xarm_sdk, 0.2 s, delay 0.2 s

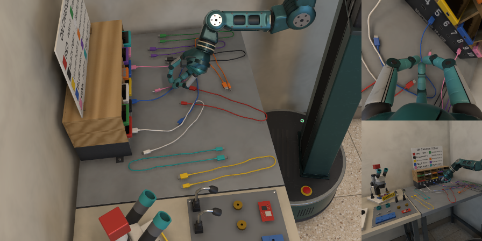R 458 156 79, 66 17 -73, 37 -92 12, 6, tips 0 -12 151, 10 5 150, -9 5 150. Base. Camera 245 1081 1058, 13 -61 -78, -99 -14 -6
arm.set_servo_cartesian([457.8, 156.0, 79.1, 171.0, -42.1, 28.1])
arm.set_gripper_position(32)
arm.move_thumb(0.0, -12.4, 150.9)
arm.move_index(9.5, 5.5, 149.8)
arm.move_middle(-8.6, 4.9, 150.0)
base.move(0.0, 0.0, 0.0)

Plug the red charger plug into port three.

arm.set_servo_cartesian([408.7, 123.1, 75.0, 177.8, -14.4, 19.8])
arm.set_gripper_position(69)
arm.move_thumb(0.0, -14.5, 152.6)
arm.move_index(12.9, 7.1, 152.8)
arm.move_middle(-12.8, 7.5, 152.8)
